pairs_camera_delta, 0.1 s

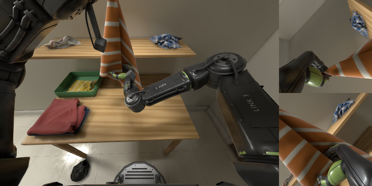R -115 -119 476, -82 -41 40, 58 -59 57, 52, tips 15 13 124, 21 80 126, 4 81 126, -13 80 121, -28 83 109. L -77 -317 262, -32 -74 60, -94 33 -9, 0, tips 13 -38 123, 19 -48 125, 4 -46 125, -13 -47 121, -28 -49 110. Base. Head 0 46. Camera 606, 0 -69 -72

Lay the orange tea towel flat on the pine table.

R: position x=+0 y=+0 z=+0 grip=-2 thumb thumb_x=+0 thumb_y=+3 thumb_z=+0 index index_x=+0 index_y=-2 index_z=+0 middle middle_x=+0 middle_y=-3 middle_z=+0 ring ring_x=+0 ring_y=-2 ring_z=+0 little little_x=+0 little_y=-2 little_z=+0 | L: position x=+0 y=+0 z=+0 rotation rx=+0.0 ry=-0.1 rz=+0.1 thumb thumb_x=+5 thumb_y=-17 thumb_z=-6 index index_x=+0 index_y=+12 index_z=-5 middle middle_x=+1 middle_y=+5 middle_z=-2 ring ring_x=+0 ring_y=+0 ring_z=+0 little little_x=+0 little_y=+0 little_z=+0 | base forward=+0 left=+0 turn_left=+0.0
